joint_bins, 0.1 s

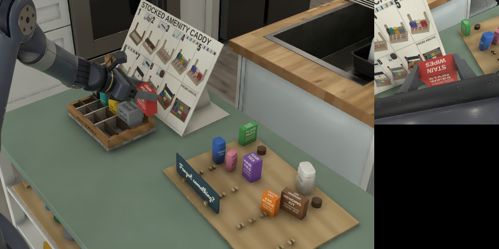R joints -34 51 81 -94 37 -58, 659 245 180, 85 -15 -50, -18 -98 0, 65. Torso joints 575. Base. Camera -37 -793 963, 51 63 -59, 78 -63 0

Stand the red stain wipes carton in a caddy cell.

121 127 131 124 128 132 145 128 128 128 128
